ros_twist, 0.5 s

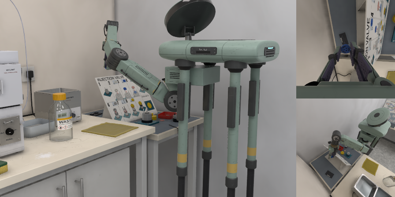R 779 -132 323, 25 -9 -97, -95 15 -26, 26. Base. Camera -638 1530 477, 55 -82 -16, -83 -56 0

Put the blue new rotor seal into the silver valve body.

twist: {linear: {x: -0.228, y: 0.015, z: -0.032}, angular: {x: 0.01, y: 0.09, z: 0.10}}
gripper: {position: 0.020}
cmd_vel: {linear: {x: 0.000, y: 0.000}, angular: {z: 0.000}}
